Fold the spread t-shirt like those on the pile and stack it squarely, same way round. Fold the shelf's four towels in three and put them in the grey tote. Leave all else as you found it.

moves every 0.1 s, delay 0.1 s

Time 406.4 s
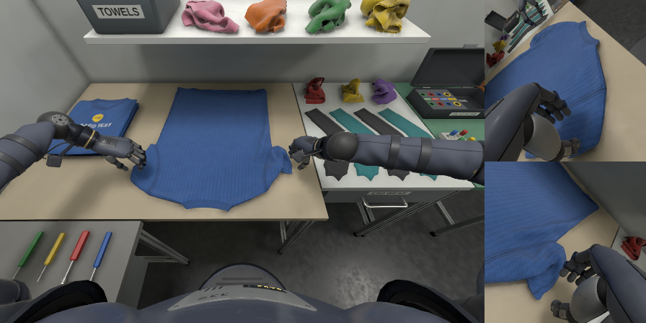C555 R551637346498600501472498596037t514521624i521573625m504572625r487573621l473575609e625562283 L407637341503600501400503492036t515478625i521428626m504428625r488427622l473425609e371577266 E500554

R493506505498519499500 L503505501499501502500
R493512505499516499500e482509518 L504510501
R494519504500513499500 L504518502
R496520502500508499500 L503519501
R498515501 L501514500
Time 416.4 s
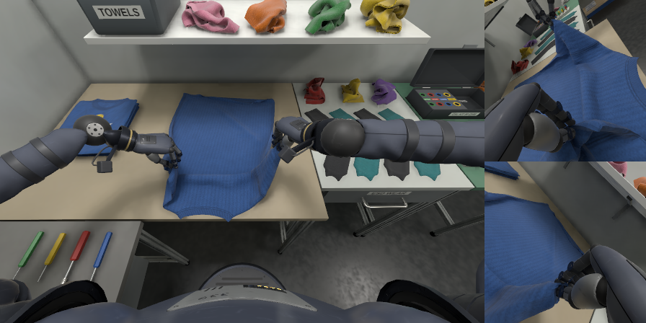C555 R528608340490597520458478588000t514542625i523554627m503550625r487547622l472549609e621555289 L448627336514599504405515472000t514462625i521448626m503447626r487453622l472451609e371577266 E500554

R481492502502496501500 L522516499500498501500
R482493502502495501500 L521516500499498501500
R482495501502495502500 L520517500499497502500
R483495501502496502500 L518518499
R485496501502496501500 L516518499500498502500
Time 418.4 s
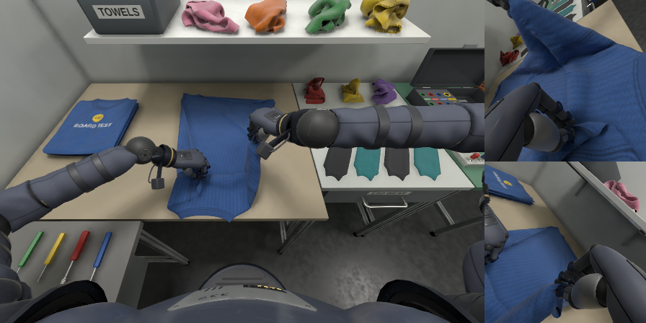C555 R511602342484596524447471580000t514542625i523554627m503550625r487547622l472549609e612554298 L466643335509600504407510465000t514462625i523449626m503447626r487452622l472450609e380588275 E500554

L500497500t500516501i498482500m500485500r500481500l502483500
Lt500520501i498482499m500485500l502486499
Lt500512500i500490499m500491499r501492500l501493499
Lt500504500i500497500m500497500
Lt500499500i500501500
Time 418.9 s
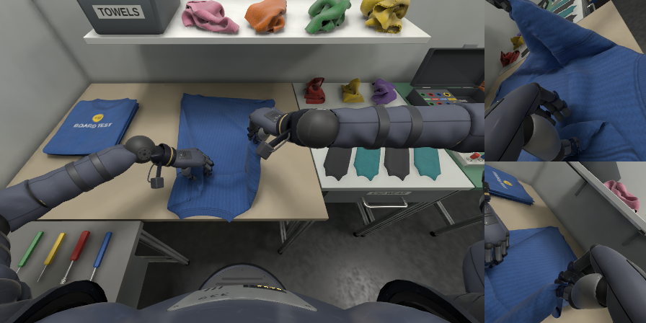C555 R511602342484596524447471580000t514542625i523554627m503550625r487547622l472549609e612554298 L466643335509600504407510465033t515477624i521429625m504429625r487431622l472429609e380588275 E500554

hold
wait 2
L500495500t500502500i500498500m500498500r500498500l500498500
R499500500 L500489500
R497500500 L499481501
R496500500 L498476501
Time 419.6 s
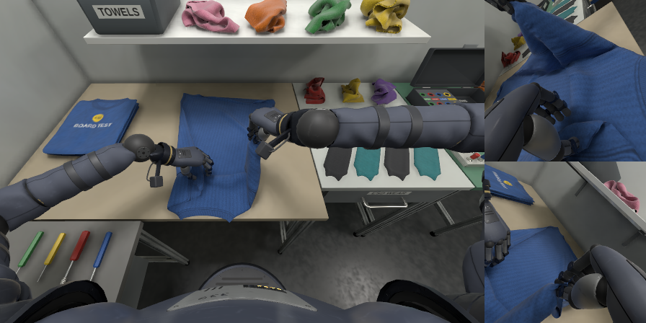C555 R511602342484596524447471580000t514542625i523554627m503550625r487547622l472549609e612554298 L466641335509600504407510465033t515477624i521429625m504429626r488428622l472427609e380587275 E500554

R494500500500499500500 L496475501500499500500
R493500499 L493477502499498500500
R491500499500498500500 L488481504500495500500
R489502501500498499500 L483485504500492500500
R487504501499498499500 L476487505500490500500e488484488
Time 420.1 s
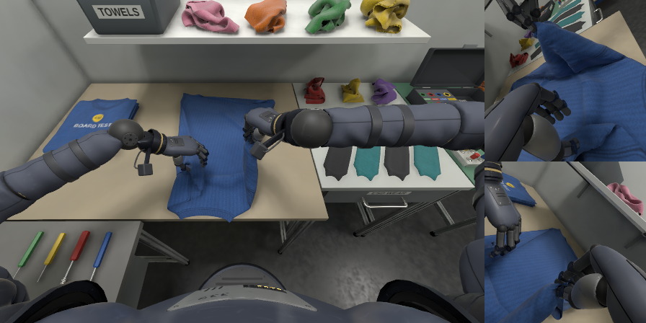C555 R508603342483596524446471579000t514542625i523554627m503550625r487547622l472549609e609554301 L463628337509600504408510461036t515478624i521428625m504427626r488427622l472426609e377582274 E500554

R486505501499498499500 L471488506500490500500
R486506501499497499500 L467490507500490500500
R485507501499497500500 L465491508500490500500
R484508501499497500500 L464492508500490500500
R484509501499498499500 L465494508500490500500
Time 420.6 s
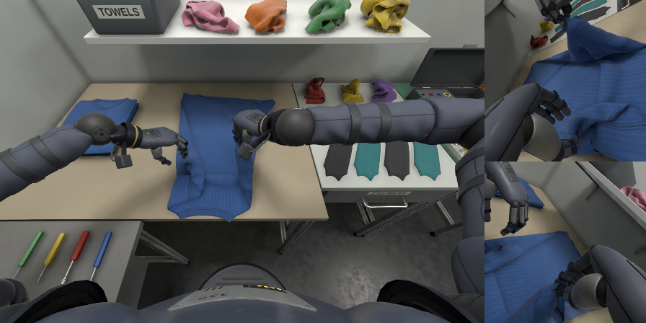C555 R500606343484596521442473577000t514542625i523554627m503550625r487547622l472549609e603556305 L447622340508600506417510445036t515478624i521428625m504427626r488427622l472426609e370574266 E500554

R484509501499498499500e484502509 L468496509500490500500
R484508501499498500500e485501508 L471497510500490500500
R485508501499497500500 L475498509500490500500
R486509500500497499500 L478500509500490500500
R486509500500497499500 L480501510500490500500
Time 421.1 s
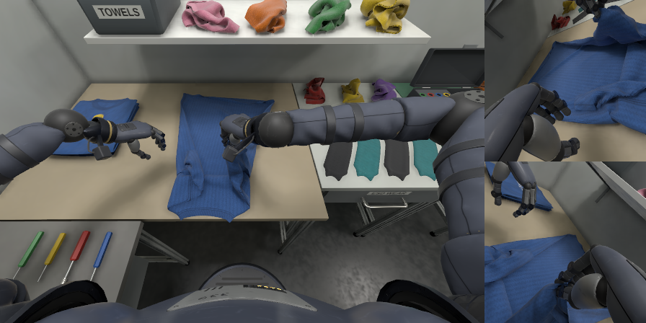C555 R492611343484597518438476575000t514542625i523554627m503550625r487547622l472549609e595557310 L430620346507599507429510430036t515478624i521428625m504427626r488427622l472426609e367569259 E500554

R486510501499497499500 L480501511500489500500
R486511501499497500500 L481501511500489500500
R485511501499496500500 L482501512500490500500
R485511501499496499500 L483502512500490501500
R486512500500497499500 L484502513500489501500
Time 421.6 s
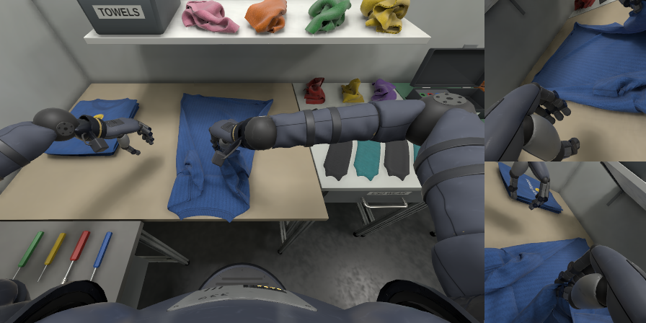C555 R485616344484597517434477572000t514542625i523554627m503550625r487547622l472549609e588561313 L421621351506599508443510419036t515478624i521428625m504427626r488427622l472426609e366568258 E500554

R486513500500497500500 L485502514500489500500
R485513500499497500500e485505504 L487502514501489500500
R485513501499497499500e482502505 L489502515501489500500
R484514501499497499500 L490503515500490500500
R484515501499497499500 L491503516499490501500
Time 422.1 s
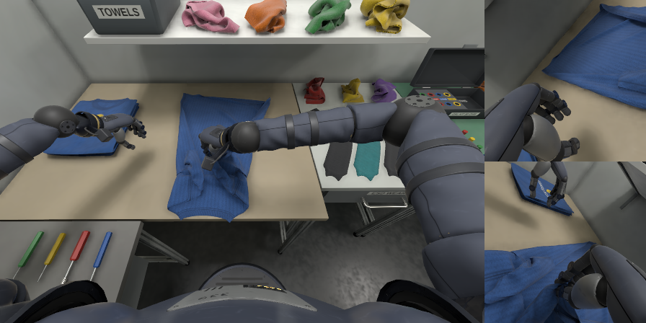C555 R476623344485598514429480567000t514542625i523554627m503550625r487547622l472549609e579563315 L412622360504599509462510408036t515478624i521428625m504427626r488427622l472426609e367570261 E500554

R484515500499497499500 L493502517499489501500e506504514
R483516500 L494502519499489500500
R483517500500498499500 L494504520499490500500
R482520500499498499500 L495505521499490501500
R482519501499498499500 L496504521498489501500
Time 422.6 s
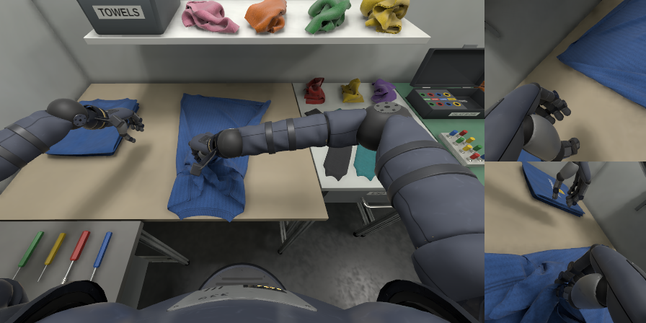C555 R467632345487598512426482564000t514542625i523554627m503550625r487547622l472549609e569568317 L408624369502600508481508402036t515478624i521428625m504427626r488427622l472426609e371574268 E500554

R483519500499499499500 L497504521499490501500
R485516500499499499500 L498504519499492501500
R489512500 L499503513499494500500
R493508500500499500500 L499501509500496500500
R497504499
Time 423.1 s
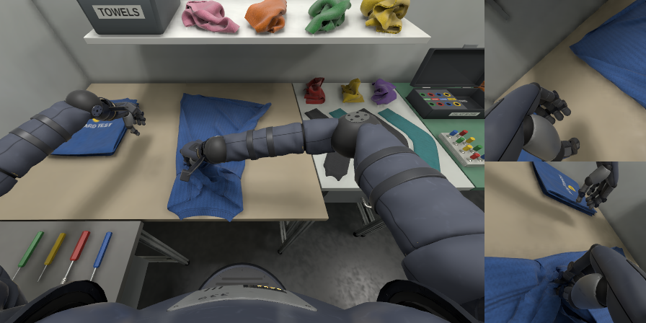C555 R459641345488599509424485563000t514542625i523554627m503550625r487547622l472549609e560574316 L406626379500600505496505400036t515478624i521428625m504427626r488427622l472426609e377578277 E500554

R499501499 L501500501500499500500
hold
L500500500
hold
hold
R503496500500501500500e501493502 L501499498500502500500t500495500i500505500m500506500r500506500l500505500
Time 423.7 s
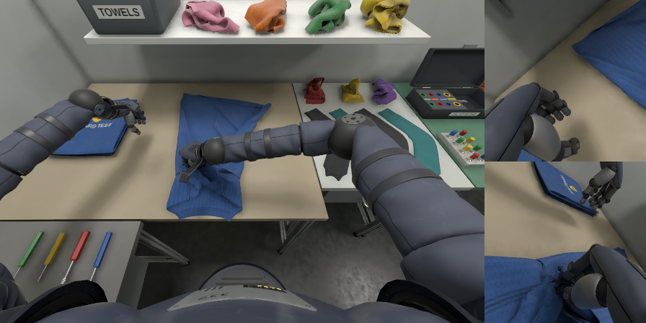C555 R457642345488599509423485562000t514542625i523554627m503550625r487547622l472549609e559574316 L406626381500600505499505400036t515478624i521428625m504427626r488427622l472426609e378578278 E500554

R508491500e507492502 L502499496500504500500
R514483500501502500500e515490502 L504499492500506500500t500495500i500505500m500506500r500506500l501505500
R519478499501503501500 L506498489500509500500t500496500i500505500m500506500r500506500l501505500
R523473499501504502500 L508497485500511500500t500496500i500505500m500506500r500506500l500505500
R526472499501504502500 L511497483500512500500t500496500i500505500m500506500r500506500l500505500
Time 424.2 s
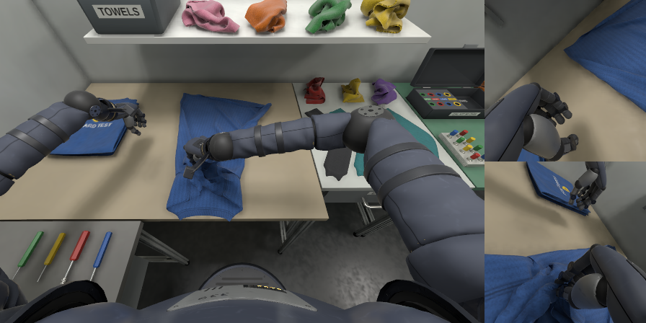C555 R464634345487599511426483565000t514542625i523554627m503550625r487547622l472549609e565570317 L408626377501600505488505401023t515472624i521434625m504435626r488435622l473433609e376577276 E500554

R527473499501504501500 L512498480500512500500t500496500i500505500m500506499r500506500l500505500
R528474499501504501500e528482497 L514499479500512500500t500496500i500505500m500506500r500506500l500506500
R529475498502504501500 L515500477500512500500t500496500i500505500m500506500r500506500l500505500
R531476498502505502500 L517500474499511500500t500496500i500506500m500505500r500506499l500505500
R533477498502505502500 L521500470499511500500t500495500i500506500m500506500r500505499l500506500
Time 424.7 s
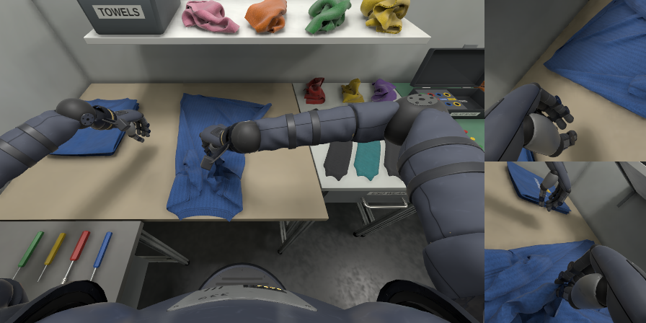C555 R479620344486598515432479570000t514542625i523554627m503550625r487547622l472549609e581563315 L415625365501600505466505406008t515467624i521442626m504445626r488445622l472441609e372575269 E500554

R534477498502505501500 L524499468499511500500t500495500i500506500l500506500
R533479497502505501500 L525500467499510500500t500495500i500505500r500502500
R531481497502505502500e529489486 L527500467499510500500t500495500
R528486498501505502500 L528500469499511500500t500495500
R525490498501505501500 L528500472499510500500t501491497i500506497m500502498
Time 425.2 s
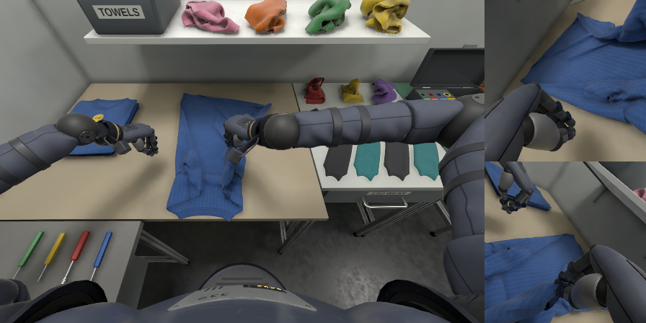C555 R495610343484597520439474575000t514542625i523554627m503550625r487547622l472549609e598558308 L427625349502600504450504413000t515461625i521448626m504450626r487449621l472447609e368572262 E500554

R522492498501504501500 L530501475499509500500t501486495i499509497m500504498
R520494498501503501500 L531503477499509501500t502484494i499510496m500504498
R518495498501503500500 L533505478499508501500t502486495e504506508
R517496498500503500500 L535506479499508500500t501498499i500504499m501500500e506508511
R516496499500504500500 L535506481499508500500t501500499i500502499
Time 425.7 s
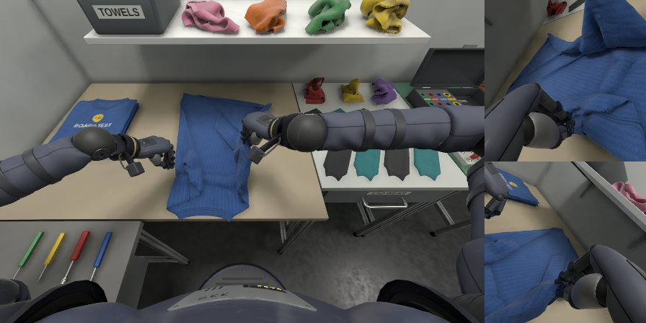C555 R508605341484596524446471579000t514542625i523554627m503550625r487547622l472549609e609556301 L445627334501600502435502424000t514457624i521449626m504451625r488449621l472447609e368573262 E500554

R514497498500504500500 L535508482499508500500t500500499
R512499498501503500500 L534510483499508501500t500498499i500503499
R511500499501503500500 L533511485499508501500t500497499
R509500498 L532514487499506500500
R507500499e506497495 L530518488500504500500
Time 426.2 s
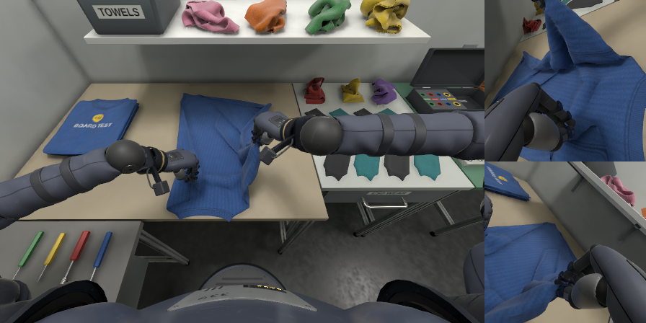C555 R515604341485596525451470582000t514542625i523554627m503550625r487547622l472549609e614556296 L464632325500600500424500435000t515459624i521449626m505451625r488449621l472447609e374581270 E500554

R505501499e505496496 L526521490500503500500
R504500499 L522521492500502500500
R502501499 L516516495500502500500
L510512497
L505506499
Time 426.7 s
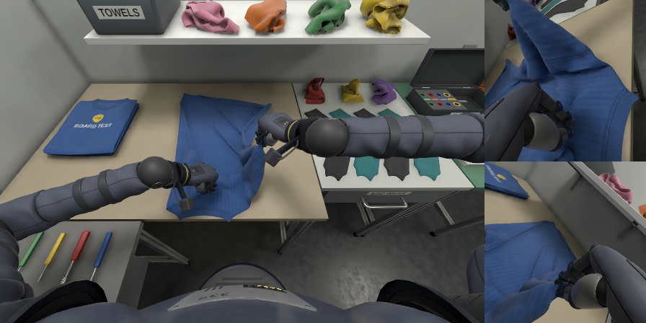C555 R517605340485596525451470582000t514542625i523554627m503550625r487547622l472549609e616556294 L475641321499600500421499438000t515459624i522449626m505451625r488449621l472447609e382592274 E500554

R500500500 Lt501496500i499503499
hold
Lt501496499
Lt501497499
hold
Lt500498499i500503499
hold
Lt500497499
hold
